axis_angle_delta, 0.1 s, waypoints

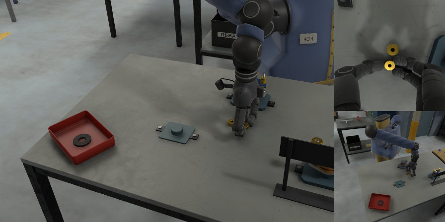R 591 -475 3, 0 1 -100, -81 58 0, 19, tips 0 -23 159, 15 19 160, -15 17 160. Base. Camera 1473 -818 773, -80 10 -59, 19 98 -8

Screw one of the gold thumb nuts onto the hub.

position: 0.0 0.0 0.2; rotation: 0.40 -0.91 -0.02 0.1; gripper: 1.7; thumb: 0.0 0.1 -0.1; index: 0.0 -0.1 -0.1; middle: 0.0 -0.1 -0.1
